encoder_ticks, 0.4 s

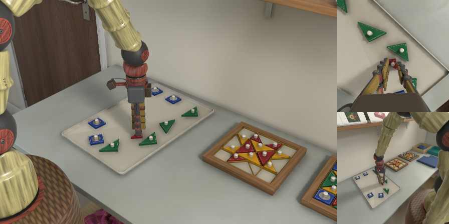R joints -18 15 37 97 0 30 55, 515 161 44, 0 0 -100, -60 -80 0, 24. Torso joints 166. Base. Camera -62 -757 832, 51 66 -56, 80 -61 1
1839,2219,2467,3156,2045,2395,2678,24,166,0,0,2048

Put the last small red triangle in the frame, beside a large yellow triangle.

1839,2226,2473,3154,2044,2383,2678,24,166,0,0,2048
